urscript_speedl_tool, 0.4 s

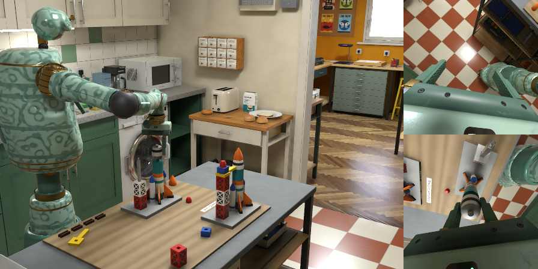R -178 532 1633, 0 100 -1, -99 0 10, 42. L -609 489 2229, 50 87 -4, -8 0 -100, 110. Base. Camera 759, 0 27 96, 100 0 0

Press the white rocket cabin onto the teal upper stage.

speedl(in_tool([-0.002, 0.001, 0.029, 0.00, 0.00, 0.00]), a=5) # right
rq_move(180) # right
speedl(in_tool([0.000, 0.000, 0.000, 0.00, 0.00, 0.00]), a=5) # left
rq_move(0) # left
set_base([0.000, 0.000, 0.000])
